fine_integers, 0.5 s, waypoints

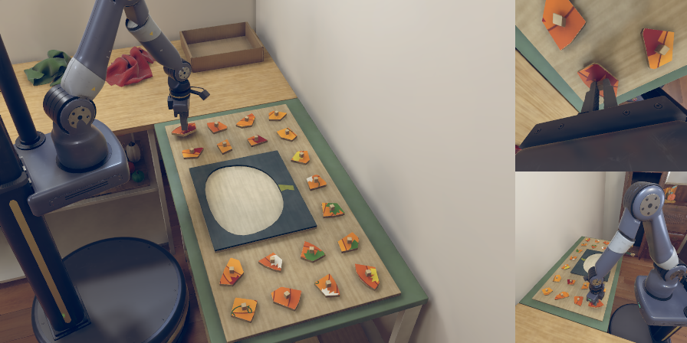R 417 63 854, 0 0 -100, -47 -88 0, 11. Base. Camera -106 -1264 1915, 39 63 -67, 85 -53 0
41662,6326,85366,30455,-7689,-37,1087,0,0,0

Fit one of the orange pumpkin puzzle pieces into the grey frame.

40067,-2322,88600,31370,-1967,-30,0,-6,-1,0
